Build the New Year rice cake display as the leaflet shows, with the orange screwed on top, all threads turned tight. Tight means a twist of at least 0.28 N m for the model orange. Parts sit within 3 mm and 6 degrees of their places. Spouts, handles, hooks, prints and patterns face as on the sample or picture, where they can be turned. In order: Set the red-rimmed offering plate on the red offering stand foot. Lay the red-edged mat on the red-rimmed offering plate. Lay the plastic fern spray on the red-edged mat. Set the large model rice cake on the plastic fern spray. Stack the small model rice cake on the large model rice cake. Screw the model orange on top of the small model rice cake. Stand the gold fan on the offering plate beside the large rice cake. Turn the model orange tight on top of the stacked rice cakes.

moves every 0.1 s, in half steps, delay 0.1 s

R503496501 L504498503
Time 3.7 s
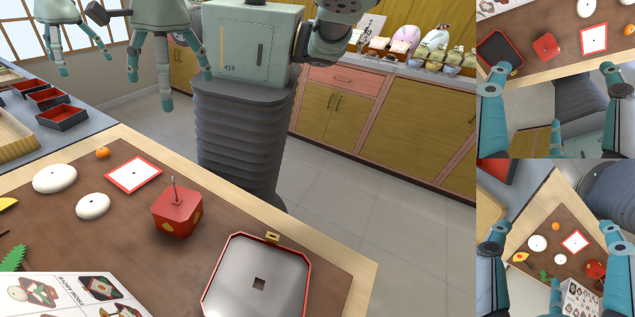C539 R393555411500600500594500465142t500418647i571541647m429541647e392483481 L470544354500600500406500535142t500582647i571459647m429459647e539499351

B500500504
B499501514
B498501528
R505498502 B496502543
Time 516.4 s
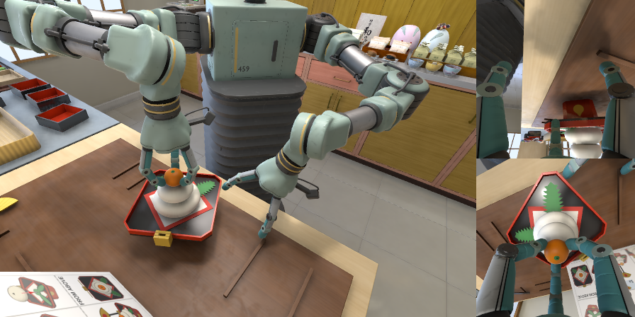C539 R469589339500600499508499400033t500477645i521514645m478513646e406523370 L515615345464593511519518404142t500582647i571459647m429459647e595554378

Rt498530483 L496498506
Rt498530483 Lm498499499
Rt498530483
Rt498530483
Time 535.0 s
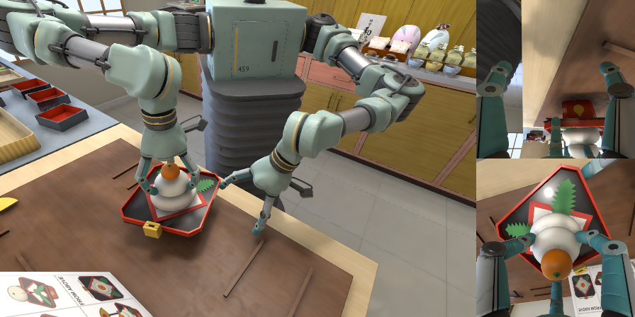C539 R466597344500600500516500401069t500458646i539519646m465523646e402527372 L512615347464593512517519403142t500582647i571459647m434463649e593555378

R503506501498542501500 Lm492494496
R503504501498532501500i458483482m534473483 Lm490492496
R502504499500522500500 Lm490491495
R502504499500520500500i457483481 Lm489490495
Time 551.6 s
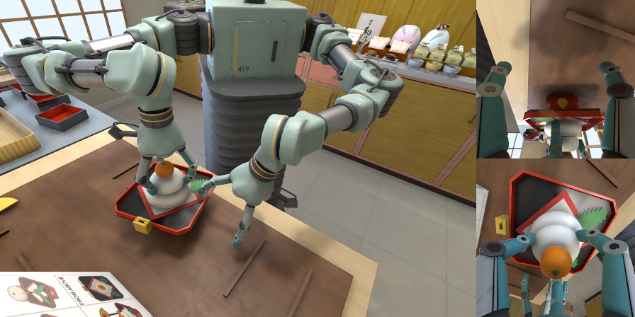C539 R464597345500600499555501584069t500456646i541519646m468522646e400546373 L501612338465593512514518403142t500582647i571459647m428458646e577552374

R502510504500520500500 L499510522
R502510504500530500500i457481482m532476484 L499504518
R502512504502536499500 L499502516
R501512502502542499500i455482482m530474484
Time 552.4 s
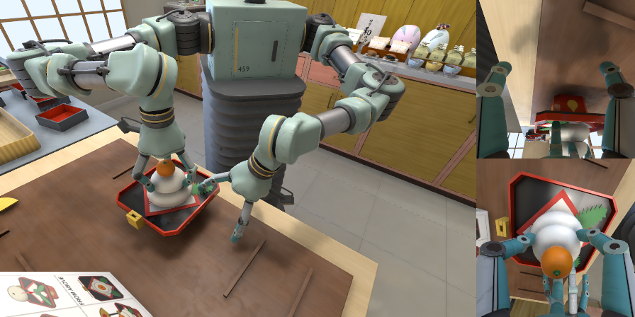C539 R464597345500600499577501564069t500457646i542519646m469524645e401548372 L501614342464593513513518403142t500582647i571459647m427459646e579554374

Lm504499502
Ri454484481m528471483 Lm505499502
hold
R501512502500506500500 Lm506500501
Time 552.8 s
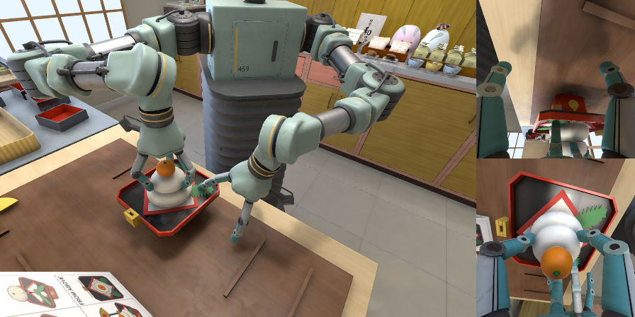C539 R464597345500600499581500559069t500457646i541520646m468523646e400549373 L501614342464592513513518403142t500582647i571459647m427459646e579554374

hold
hold
Ri455482481m532472483
Lm505499502
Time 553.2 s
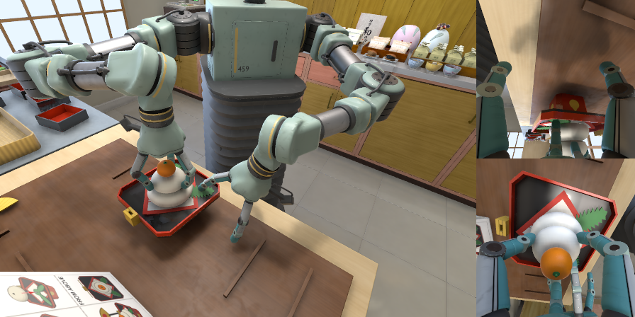C539 R464597345500600499581500558069t500457646i539522646m466522646e400549373 L500614342464592513513518403142t500582647i571459647m428459646e579554374

hold
hold
hold
R503506501500498500500 L502482499m505499501
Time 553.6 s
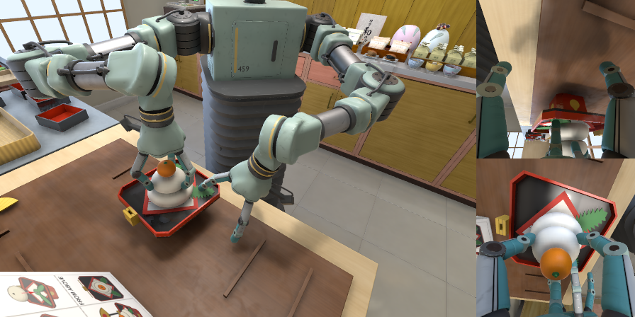C539 R464597345500600499581500558069t500457646i537523646m465521646e400549373 L501614342464592513513518403142t500582647i571459647m429459647e580554374

R503502503500494500500 L506464493499500498500
R505498502500488500500i458480481 L515458475499496498500m505499501
R506496499500484500500i461479482m536476482 L526462457499492498500m499500500
R510496493500482500500 L532478437500488500500m497501499
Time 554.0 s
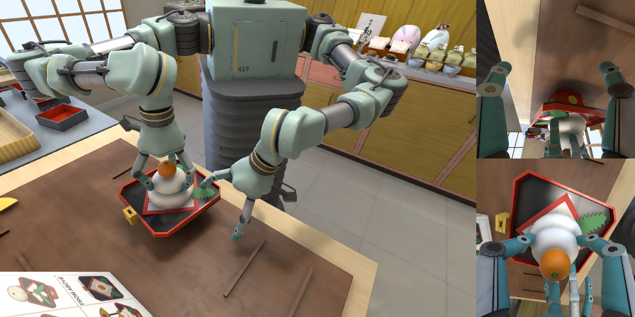C539 R464597346500600499579500562069t500457646i533525646m461518646e400548372 L502610340464593512514518403142t500582647i571459647m433458647e580551374

R515496489500480500500i465477483m540479482 L533488423500484500500m496501499
R518496487500478500500 L524496418500482500500
R520496486500476500500i465476483m541480481 L517502422500482500500
R520496486500476500500 L508506428500482500500
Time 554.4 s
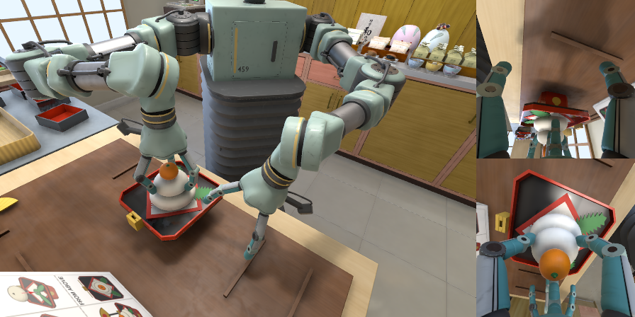C539 R466597344500600499572500570069t500457646i533524646m461518646e402548371 L506608327464593510523519404142t500582647i571459647m430459647e577549373

R519496484500476500500 L505512434498482501500
R519496484500478500500i464476482m541479481 L504518447497482499500
R518496487500480500500 L507522462497484499500
R515498491498486501500 L506524480499488498500
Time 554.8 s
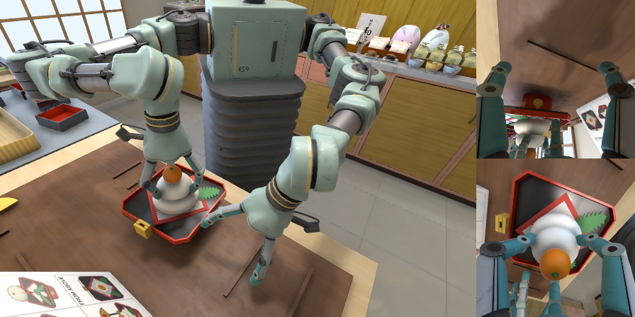C539 R468597341501600500562500578069t500457646i535524646m462519646e404547369 L506611316463593506532519407142t500582647i571459647m429459647e567549373

R513498494498490501500i464475482m541480481 L504522494500492500500
R507500497 L499516503
L497510508
R504500500 L497504508
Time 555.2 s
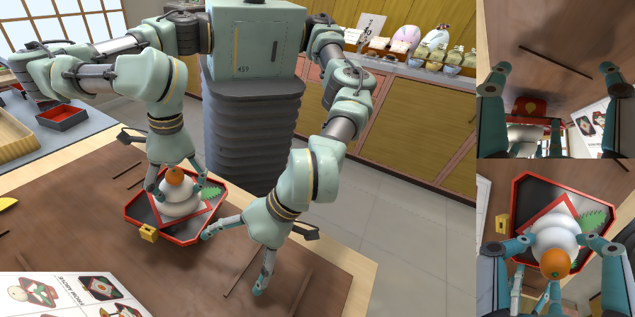C539 R470597340500600499558500582069t500457646i535523646m463520646e406546368 L507614314463593504536519409142t500582647i571459647m429459647e563552373

hold
hold
Lm499498500
Ri463474481m540480481
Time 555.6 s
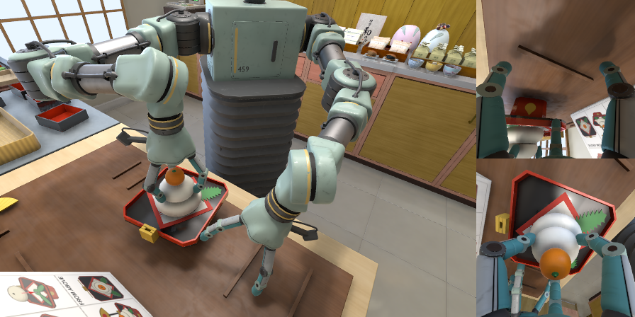C539 R470597340500600499558500582069t500457646i536523646m463520646e406547368 L506615314463593504536519409142t500582647i571459647m430461647e563552373

hold
Lm499497499
hold
hold
R501504502500492500500 Lm498496498
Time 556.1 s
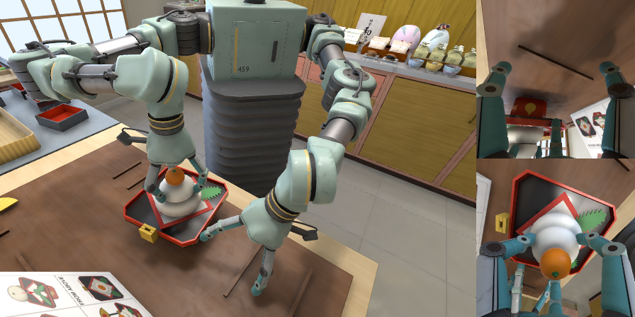C539 R470597340500600499558500582069t500457646i536522646m464521646e406547368 L506615314463593504536519409142t500582647i571459647m430461647e563552373

R501506502500482500500 L498498505
R501506502500472500500 L496496506
R501508502498462501500 L494496507m498496498
R503508501498456501500 L493498508m497496498
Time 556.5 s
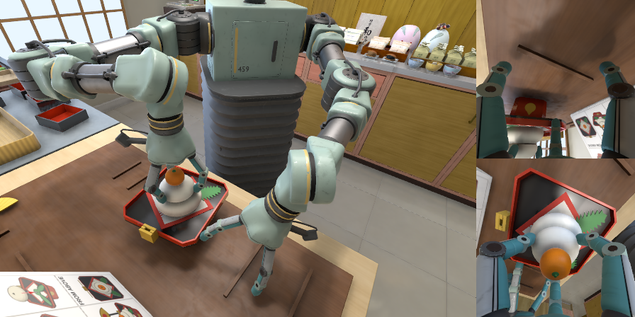C539 R470597340501600500552500585069t500457646i536523646m463520646e406546368 L506615314463593504536519409142t500582647i571459647m431460647e562552373

R503508503498450501500i464473481m541482481 Lm495495497
R503508503501446502500 L492500506
R503508503501446502500i466471482m542484482 L490500507m492494496
R506508504501454502500 Lm489494496
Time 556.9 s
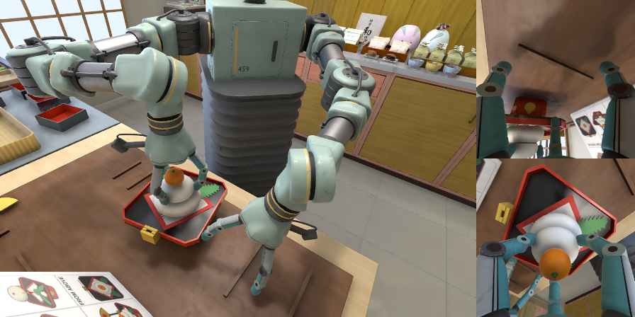C539 R470597340500600499532501595069t500457646i534524646m462518646e406545368 L506615314462593504536519409142t500582647i571459647m435461648e562552373

R506508504500462500500m543486482 L491500509499500498500m487494495
R506508504500470500500i467469481 Lm485494494
R506508504500472500500i463475482m539481482 Lm484493493
R506508504500474500500 Lm483493493
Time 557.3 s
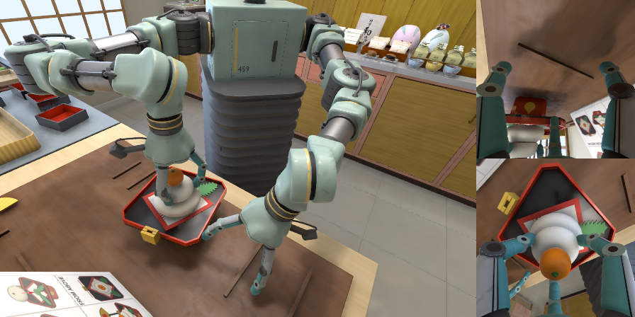C539 R470597340500600499514501599069t500457646i535524646m463518646e405544368 L506614314462592504536519409142t500582647i571459647m436461649e563552373

R506508504500474500500 Lm482492492
R506508504500476500500 Lm481492491
R508508503500476500500 Lm481492491
R508508503500476500500 Lm481491490
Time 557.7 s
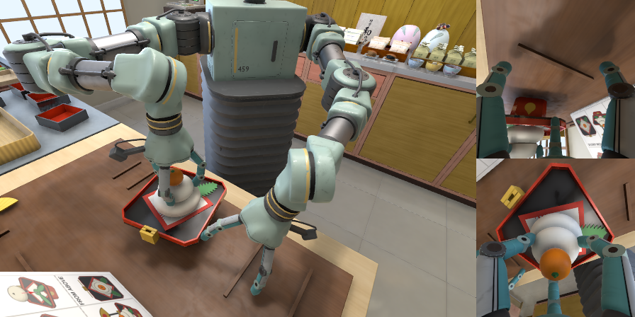C539 R469597340500600499504501600069t500457646i533526646m461516646e405543368 L506615314462593504536519409142t500582647i571459647m434461648e563552373

R508508503500476500500i466471482m541484482 L490498507m481491490
R508506503500476500500i466471482m541484482 Lm481491489
R506506504500474500500 Lm480490489
R506506504500464500500
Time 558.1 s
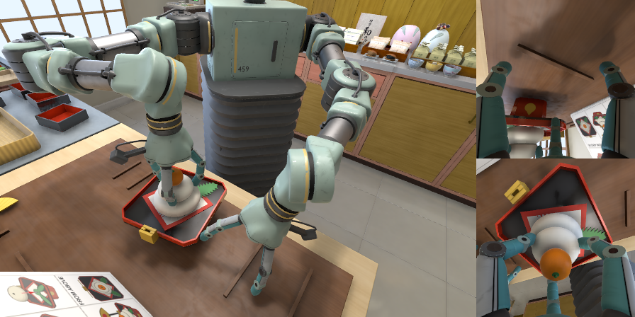C539 R469597340500600499495501600069t500458646i532529645m461514645e405543368 L506615314463593504537518409142t500582647i571459647m432461648e563552373

R506506504500454500500 Lm480490488
R509506505501456502500 Lm480490488
R509506505501462502500i470465483m543489483 Lm479490488
R507506506501468502500i471462483m542492484 Lm479490488
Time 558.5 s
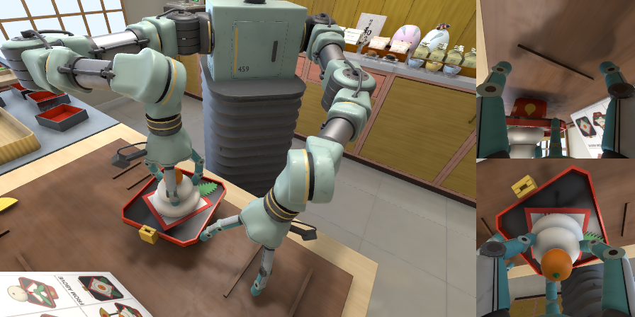C539 R469597339501600499479501598069t500458645i529533645m460510645e405542368 L506615314463593504536518409142t500582647i571459647m431460647e562552373

R504506505500474500500i471460482m539496485 Lm481489488
R503506503500474500500 Lm482489487
R503506503499474498500i472457482m539499486 Lm482489486
R503506503500464500500i473455482m539500486 Lm482489485
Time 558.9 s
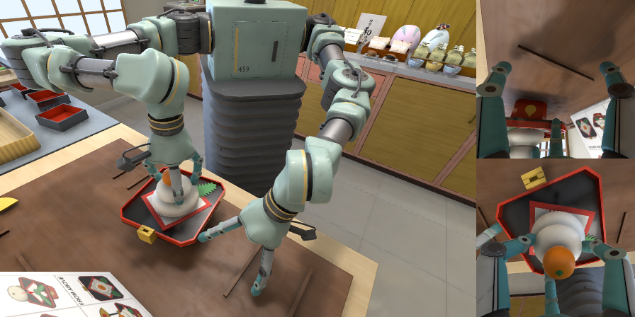C539 R470597340500600499468501595067t500459645i530536645m463507644e405541368 L506615314464593504537518409142t500582647i571459647m429460648e562552373

R506506504500456500500
R506506504500454500500i473453481m539502486 Lm481490484
R506506504502460499500i473452481m538504487 Lm479490485
R506504504501466497500i474450481m537506487 Lm478490486
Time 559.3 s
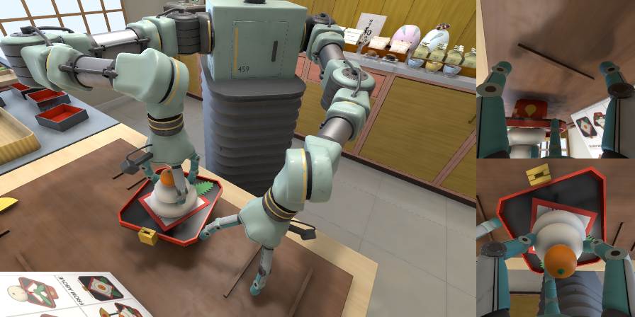C539 R469597340499600499454500589067t500459645i531537645m466506644e405540368 L506615314463593504536518409142t500582647i571459647m432459646e562552373

R506504504501470497500t500530490i474449481m536507488 Lm477491487
R506504504499472498500i475447481m536508488 Lm476491488
R507504506500472500500
R506504504500476500500i474444480m533510489 Lm477491489
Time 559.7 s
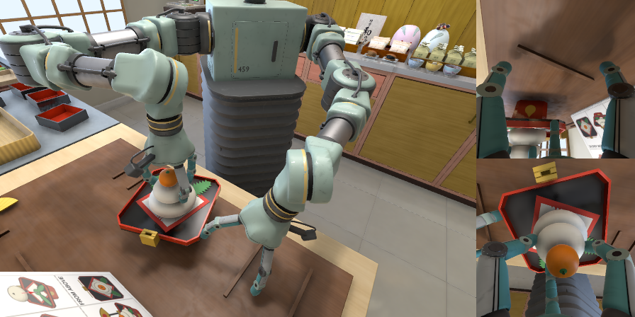C539 R469597340500600499443500582065t500462645i533540644m469507644e405540368 L506615314463593504536518409142t500582647i571459647m431458644e562552373

R505504502502478499500i473441479m530512490
R505504502501480497500m529514490 Lm481491490
R505504502501482497500 Lm482491490
R504504505499482498500i473439480m529515491 Lm483491490
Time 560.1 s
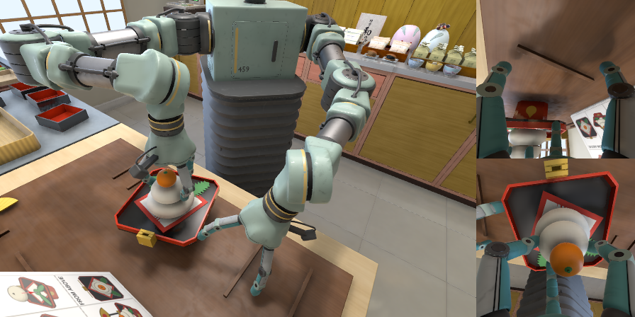C539 R470597340499600500437500578063t500466644i534543644m472507644e406539368 L506615314463593504537518409142t500582647i571459647m426459644e562552373

R504504505499482498500 Lm483491490
Rt500522491m529516490 Lm484491490
Lm485491490
Lm485491490
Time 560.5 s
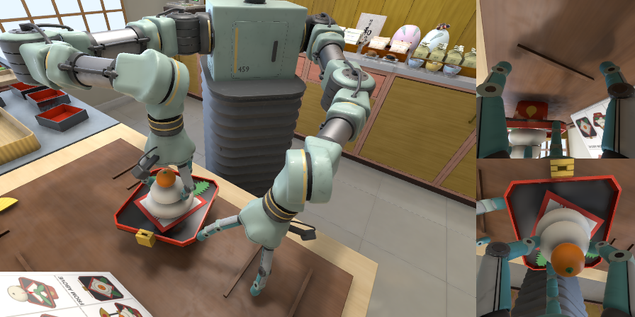C539 R469597340499600499433500574063t500467644i533545643m472507644e405539368 L506615314463593504537518409142t500582647i571459647m426459646e562552373

Ri474438480m528517491 Lm486491491
hold
Lm487491491
R505502502499496498500t500511496i471461490m514508497 L494494507m487491492
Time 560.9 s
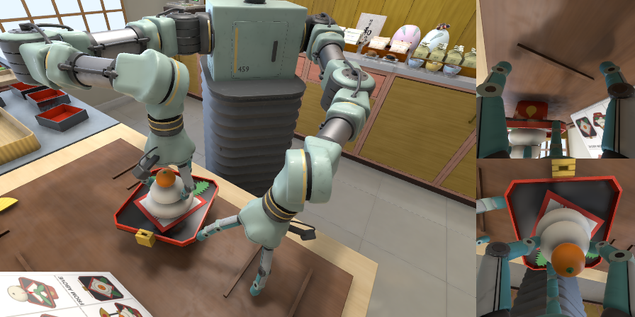C539 R469597340499600499432500574063t500467644i534545643m472508644e405539368 L506615314463593504537518409142t500582647i571459647m426459646e562552373

R505498502499502498500t500499500i499500500m500499500 Lm488491492
R505496502499510498500t500498500i500501500m499500500 L499494507
R506492504499514498500t500497500i502501500m498501500 L501494511m489491492
R503492503499514498500t500496500i501500500m497502500 Lm492492494
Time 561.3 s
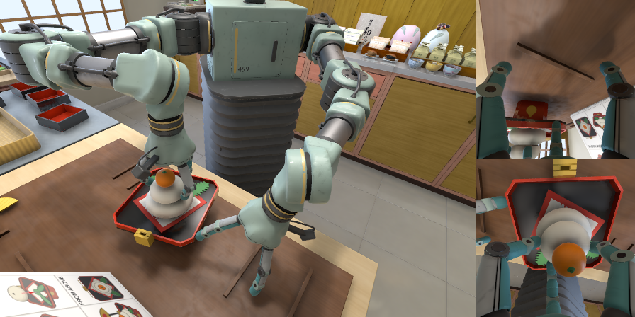C539 R470597340499600499434500575066t500466644i537548643m472508644e405539368 L505615314463593504537518409142t500582647i571459647m423458645e562552373

R501492502t500489502i506497502m489508502 Lm496494496
R496494502t500488502i510491503m487513502 L503496507m499496498
R494496501500502500500t500490502i513485503m489513502 Lm507503503
R493496499i511485502m494509501 Lm509505504
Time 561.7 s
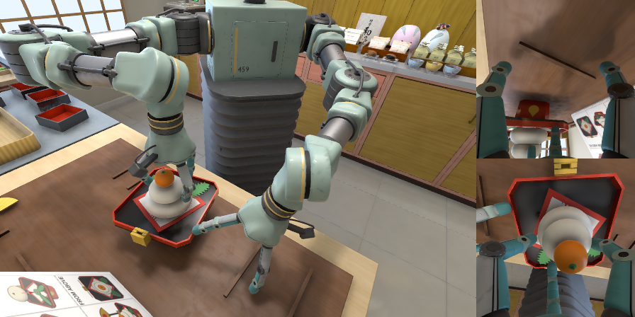C539 R470597340500600499439501579082t500456646i544546645m463515645e405539368 L505615315463593504537518409142t500582647i571459647m418451640e564552373

R493498499t500497501i506490501m497505501 Lm509506505
R493498499i504492500 Lm508506505
R494498501t500499500i499497500 Lm509507505
R494496501i495498500 Lm505504503
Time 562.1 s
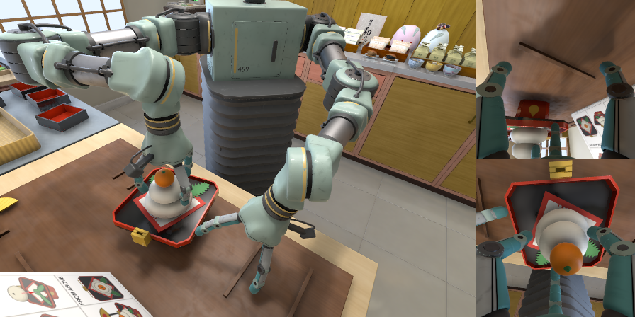C539 R468597339500600499439500579092t500450647i555531647m457524647e404539369 L506615315463593504536519409142t500582647i571459647m425456644e564552373

R494496501i493499500m500501500 Lm501501501
R494496501i493498500
R494498501i494497500
R494498501i494497500
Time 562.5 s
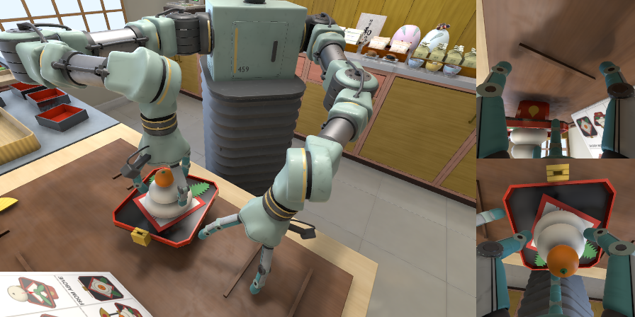C539 R467597339500600499439500579088t500450647i549528647m457525647e404539369 L506615315463593504536518409142t500582647i571459647m429459647e564552373

R494498501
R496496500
Ri499499500
hold
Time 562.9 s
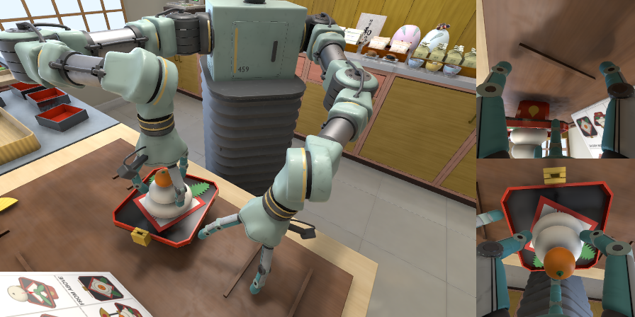C539 R466597339500600499439500579084t500450647i544525647m457525647e403539370 L506615315463593504536518409142t500582647i571459647m429459647e564552373

hold
R497498503500524500500
R495498504500550500500
R495498504499590498500
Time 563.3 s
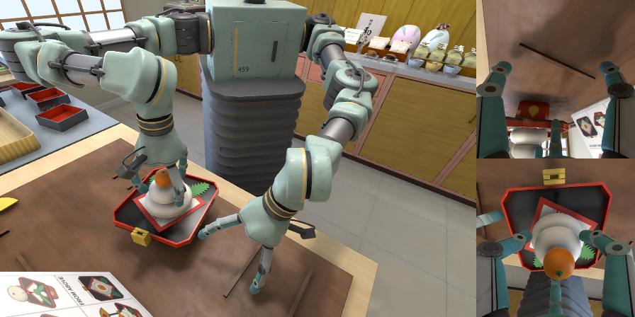C539 R466597338500600499440500580084t500450647i544525647m457525647e403539370 L506615315463593504536518409142t500582647i571459647m429459647e564552373

R499498503499618498500
R501496502499638498500
R501498502500648500500e506518495
R502496504502650499500
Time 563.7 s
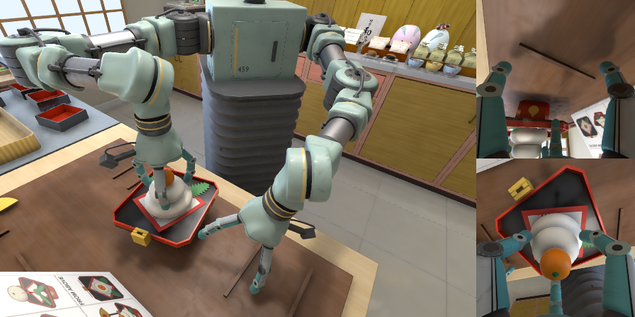C539 R465597338500600499493501600084t500450647i544525647m457525647e402542371 L506615315463593504536518409142t500582647i571459647m429459647e564552373

R502496504500652500500
R503496503499650498500
R502498504499646498500
R501498502499628498500
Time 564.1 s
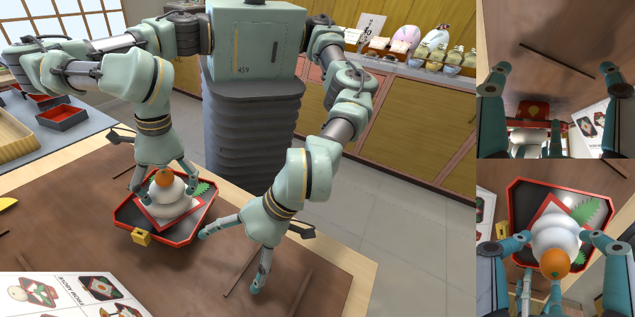C539 R465597339500600499570500572084t500450647i544525647m457525647e403545370 L506615315463593504536518409142t500582647i571459647m429459647e564552373

R501498502500602500500
R502498504500564500500
hold
hold
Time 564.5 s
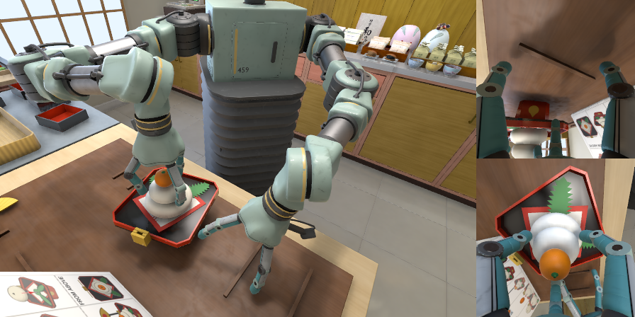C539 R465597338500600499599500517084t500450647i544525647m457525647e403549370 L506615315463593504537518409142t500582647i571459647m429459647e564552373

R501496502
hold
hold
Rt500505500i496498500m504497500
hold
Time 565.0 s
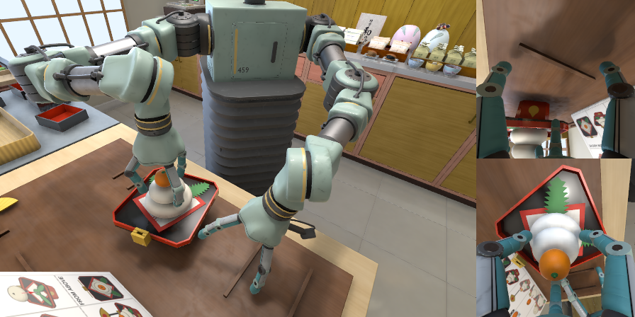C539 R465597338500600499599500513084t500450647i543525647m457525647e403549370 L506615315463593504537518409142t500582647i571459647m429459647e564552373

Rt500505500i496498500m504497500
Rt500505500i496497500m504498500
Rt500505500i496497500m505498500
Rt500501500i499499500m502499500
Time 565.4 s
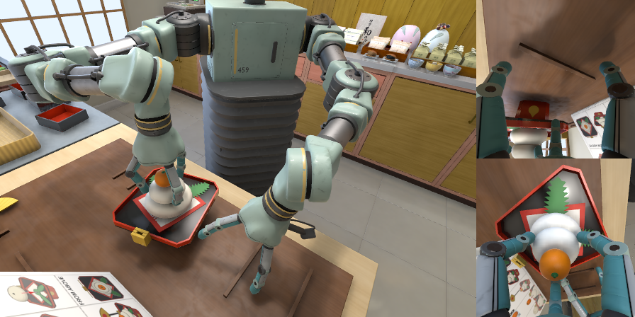C539 R465597338500600499599500513074t500456647i539523647m461522647e403549370 L506615315463593504536518409142t500582647i571459647m429459647e564552373

Rt500514497i481489495m519489495
Rt500529491i464480486m535479485
Rt500538485i455474475m545474475
hold
Ri456474476
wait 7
R502502504500498500500 L497496503
R502506504500496500500 L493496503
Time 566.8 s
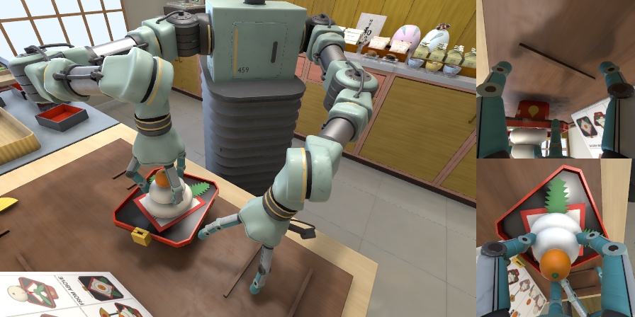C539 R465597338500600499599500513069t500458646i537522646m464521646e403549370 L506615315463593504537518409142t500582647i571459647m429459647e564552373

R502510504500490500500 L488496503
R502512504500482500500 L488496503
R501512502501472502500 L488498503
R503512501501462502500i458472476 L488498503
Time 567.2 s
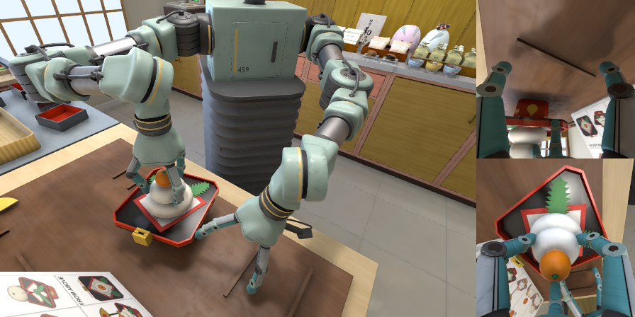C539 R465597339501600499598500518069t500458646i536524646m462520646e403549370 L504615315463593504537518409142t500582647i571459647m430460647e561552373

R503510501501454502500i460471477m546477476 L487498501m498499499
R503510501500448500500 L486500502m496498498
R504510500502446499500i464470479m549482476 L486500502m493498497
R505510502502444499500i466470480m551485476 Lm489498496
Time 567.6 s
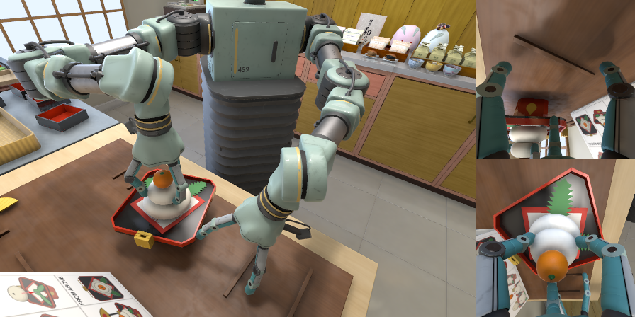C539 R464597338500600498592501538069t500456646i531524645m458514646e403548371 L503614314462593504536518409142t500582647i571459647m438461650e559552373

R508510503503452501500i468469480m552487476 Lm485496494
R509510505503460501500i463473478m549482476 Lm480494493
R510510507503466501500 Lm476493491
R501498502500506500500 L502498504500500500500m473492490
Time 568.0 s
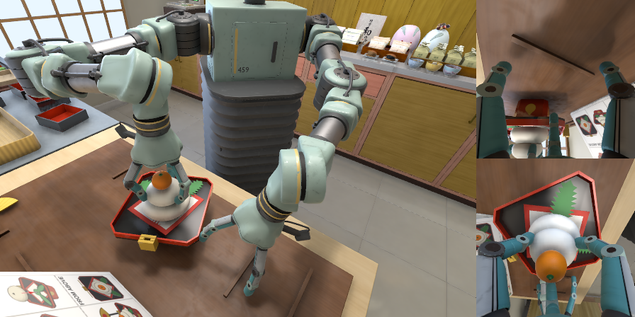C539 R464597338500600498583501556069t500455646i529525645m457512645e402547371 L503615314463593504536518409138t500582647i571459647m444463651e558552374

Lm471491488
Lm470490487
Lm475489487
Lm478488487
